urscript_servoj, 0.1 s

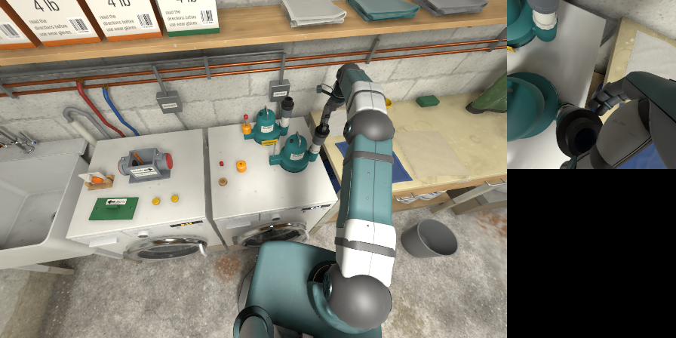R joints -3 65 43 72 5, 697 52 225, -60 2 -80, 80 -3 -60, 77, tips 15 1 125, 22 93 126, 4 92 125. Torso joints 792. Base. Head 15 58. Camera 7 191 879, 51 14 -85, 26 -97 0
servoj([-0.0533, 1.1322, 0.7576, 1.2544, 0.0950])
rq_move(50)
set_thumb([0.015, 0.001, 0.125])
set_index([0.022, 0.093, 0.126])
set_middle([0.004, 0.092, 0.125])
set_torso([0.792])
set_base([0.000, 0.000, 0.0000])
set_head([0.2624, 1.0117])

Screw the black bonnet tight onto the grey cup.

servoj([-0.0855, 1.1492, 0.7251, 1.2696, -0.3701])
rq_move(49)
set_index([0.021, 0.094, 0.125])
set_middle([0.004, 0.093, 0.125])
set_base([0.000, 0.000, 0.0001])
set_head([0.2601, 1.0105])
